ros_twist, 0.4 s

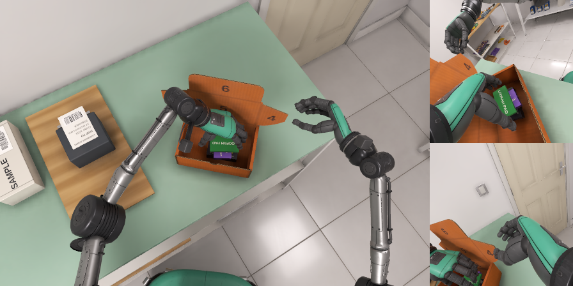R 643 -200 197, 19 88 -44, 98 -15 13, 27, tips 14 26 124, 21 68 125, 3 68 125, -13 69 122, -27 71 109. L 580 -7 91, -7 0 -100, -7 100 0, 96, tips 15 8 124, 21 -102 125, 4 -103 125, -13 -103 121, -28 -101 104. Base. Camera 256 0 962, 35 1 -94, 9 -100 2

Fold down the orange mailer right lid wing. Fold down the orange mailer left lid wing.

right_twist: {linear: {x: 0.000, y: 0.000, z: 0.000}, angular: {x: 0.00, y: 0.00, z: 0.00}}
right_gripper: {position: 0.027}
right_thumb: {thumb_x: 0.000, thumb_y: 0.000, thumb_z: 0.000}
right_index: {index_x: 0.000, index_y: 0.000, index_z: 0.000}
right_middle: {middle_x: 0.000, middle_y: 0.000, middle_z: 0.000}
right_ring: {ring_x: 0.000, ring_y: 0.000, ring_z: 0.000}
right_little: {little_x: 0.000, little_y: 0.000, little_z: 0.000}
left_twist: {linear: {x: 0.003, y: 0.146, z: 0.082}, angular: {x: -0.20, y: 0.17, z: 0.52}}
left_gripper: {position: 0.074}
left_thumb: {thumb_x: -0.003, thumb_y: -0.032, thumb_z: 0.001}
left_index: {index_x: 0.000, index_y: 0.034, index_z: 0.000}
left_middle: {middle_x: 0.000, middle_y: 0.033, middle_z: 0.000}
left_ring: {ring_x: 0.000, ring_y: 0.031, ring_z: 0.000}
left_little: {little_x: 0.001, little_y: 0.034, little_z: 0.012}
cmd_vel: {linear: {x: 0.000, y: 0.000}, angular: {z: 0.000}}
